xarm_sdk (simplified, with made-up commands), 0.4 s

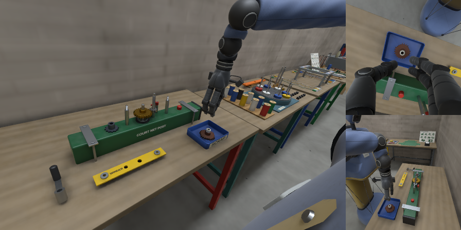R 526 -378 149, 0 0 -100, -28 96 0, 28, tips 0 -26 176, 15 24 178, -15 24 178. Camera 152 163 472, 65 -56 -51, -60 -79 11
arm.set_servo_cartesian([526.2, -378.1, 148.5, 179.9, 0.2, -163.8])
arm.set_gripper_position(153)
arm.move_thumb(0.0, -25.9, 176.4)
arm.move_index(15.2, 24.2, 178.1)
arm.move_middle(-15.2, 24.0, 177.7)

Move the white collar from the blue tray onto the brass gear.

arm.set_servo_cartesian([520.5, -387.4, 90.5, 180.1, 0.4, -178.7])
arm.set_gripper_position(152)
arm.move_thumb(0.0, -25.3, 176.4)
arm.move_index(15.2, 24.3, 178.1)
arm.move_middle(-15.2, 23.3, 177.6)
